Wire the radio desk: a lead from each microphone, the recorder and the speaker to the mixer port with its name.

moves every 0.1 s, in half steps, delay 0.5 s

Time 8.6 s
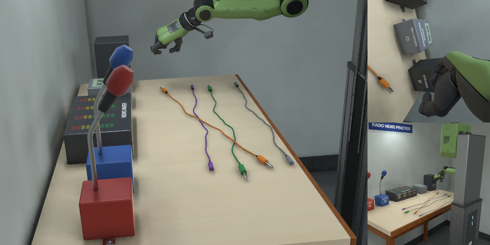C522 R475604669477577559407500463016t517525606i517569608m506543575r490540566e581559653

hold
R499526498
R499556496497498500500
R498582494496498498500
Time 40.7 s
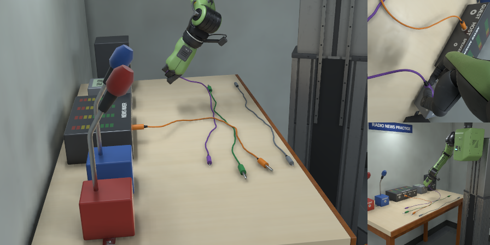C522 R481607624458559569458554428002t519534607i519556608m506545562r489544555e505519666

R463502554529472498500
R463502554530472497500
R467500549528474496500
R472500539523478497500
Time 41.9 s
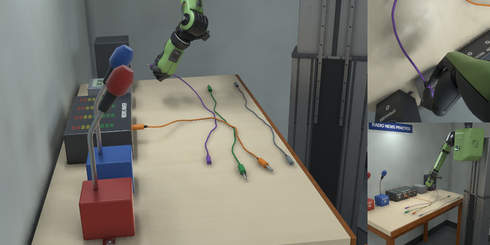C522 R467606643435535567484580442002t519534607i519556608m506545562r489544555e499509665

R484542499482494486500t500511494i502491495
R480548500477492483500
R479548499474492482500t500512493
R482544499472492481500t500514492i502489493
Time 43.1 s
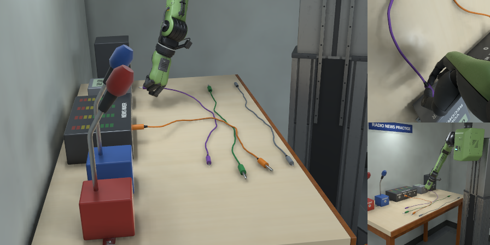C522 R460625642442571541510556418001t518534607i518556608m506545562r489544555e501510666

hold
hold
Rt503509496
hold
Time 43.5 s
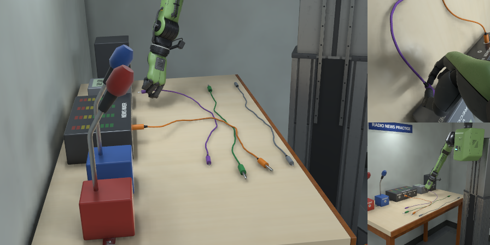C522 R460627641446579530519546413001t517535606i520557608m506545562r489544555e501510666

hold
hold
R499500498501506502500
R496500498504512505500
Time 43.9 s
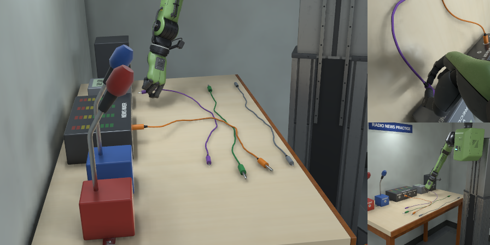C522 R460627641446579530519546413001t517535606i521557608m506545562r489544555e501510666

R496500498506516508500
R494498499507520509500
R489498499503518508500
R486500498499514506500
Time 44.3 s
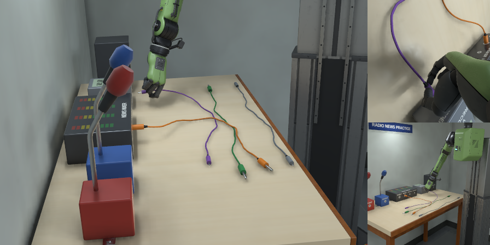C522 R459627641447578532516547413001t518535606i521556608m506545562r489544555e501511666

R486500498498508504500
R489500499
R489500499497500500500
R490500500497500500500
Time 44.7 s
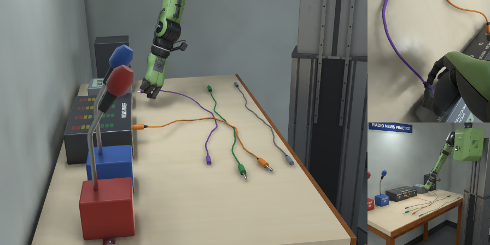C522 R458627641447574541504550414001t518535606i521556608m506545562r489544555e502512666

R492500499497500500500
R493500498497500500500
hold
R497498500
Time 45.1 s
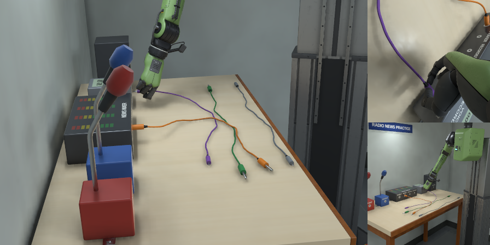C522 R455627641447574542500549413001t518535606i521556608m506545562r489544555e502513665

Rt503510495i500489493
R498500501
Rt503511494
R501500502500498500500t502513493i499487491
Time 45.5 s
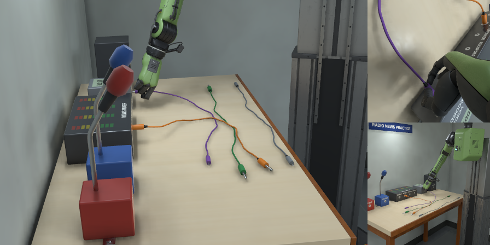C522 R454627641447575540500547412001t518535606i521556608m506545562r489544555e502513665

R501500502503494500500
Rt503514493
R497500502500498500500t503516492i502486491
R491498502497498500500t503519489i503484489
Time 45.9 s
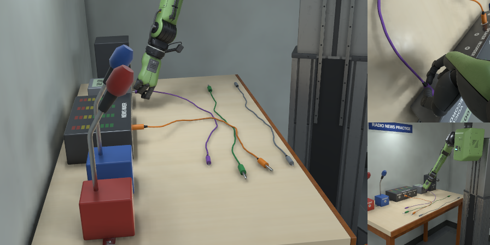C522 R454627641447575540500547412001t519534606i523556608m506545562r489544555e502513665

R487498503496496498500t503522486i504482487
R487498503493494498500t504525483i505480485
R485500504492494496500t503527481i505478483
R482498503492494496500t503529478i506476482
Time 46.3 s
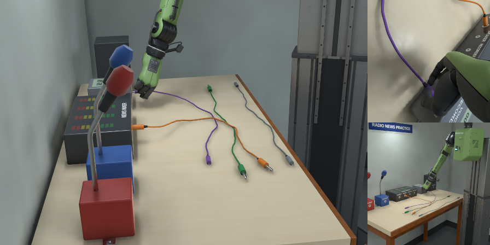C522 R454627641446575539503548412001t519534607i519556608m506545562r489544555e502513665

R482498503492494496500
R480500503493496498500i506477483
R480502503494498499500
R482502503
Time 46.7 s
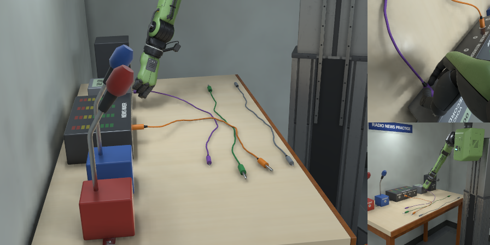C522 R452627641446578533507544410001t521534608i519555606m506545562r489544555e501513665

hold
hold
hold
Rt498528478i506476481
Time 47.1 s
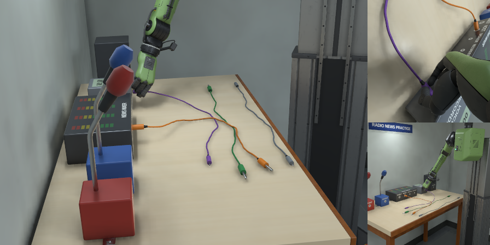C522 R451627640447580527511539408001t524535608i519556606m506545562r489544555e501514664

hold
Rt499526481i505478484
R492500503507508502500t498513493i502489494
R502502503515516506500t500499500i500500501
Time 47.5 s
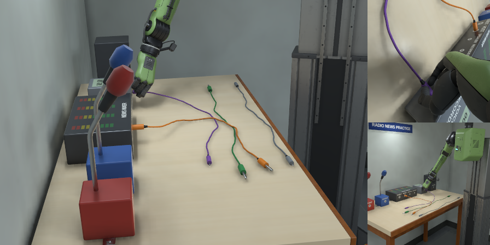C522 R451627640446580527511538408001t524535607i519556607m506545562r489543555e502515664

R507500502515516506500t500498500i499502500
Rt501497500i498503499
Rt502497500i499504500
Rt499495500i499505500m500499504r500500503
R505498504498498497500t496498499i499504500m500498507r500498504
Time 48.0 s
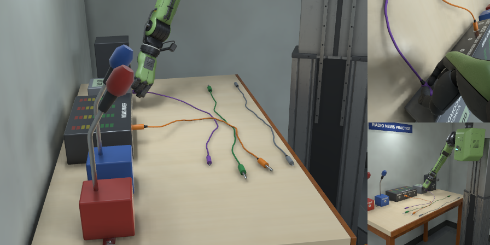C522 R451627640445578531508542409001t523535607i521556608m506545562r489543555e502515664

R510500503497490492500t495500499i499503500m500499508r501498507
R514500505t496502499m500500506r501497509
R517500502503496498500m500500504r500499506
R521500501506498501500
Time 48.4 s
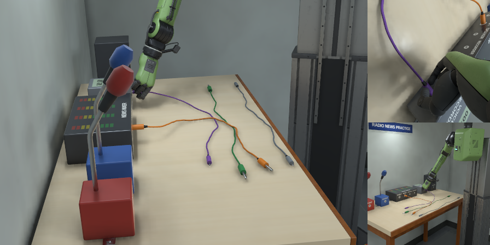C522 R451627641446575537503546411007t524530607i518559607m506545563r489543555e501514664

R521500501506500501500t499500500m500500502r500500501
R514500502506500501500
R506498501503500500500
hold
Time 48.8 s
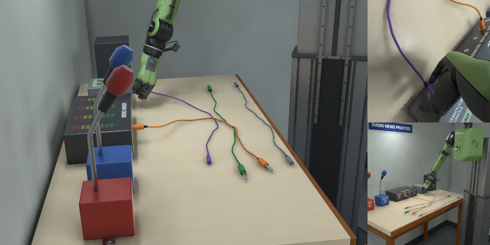C522 R453627641447577534508545411008t519530606i518563607m506543572r490540564e501513665

hold
R497500500497500500500t500502500i500499500
R494500499t500505500i501495500
hold
